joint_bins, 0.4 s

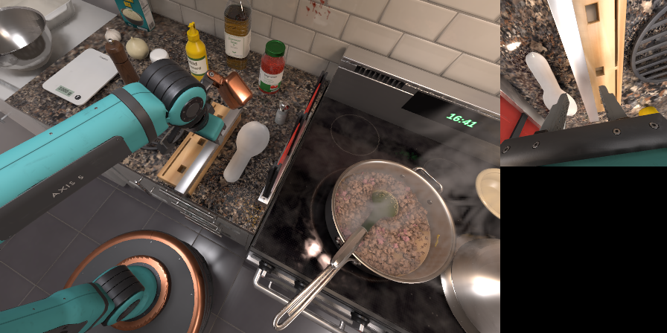R joints 14 -15 110 4 68 -15, 551 -110 1009, 30 0 -96, 0 100 0, 52. Camera 297 -329 1512, 40 15 -90, 45 -89 5

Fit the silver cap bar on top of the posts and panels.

128 129 141 128 114 129 120
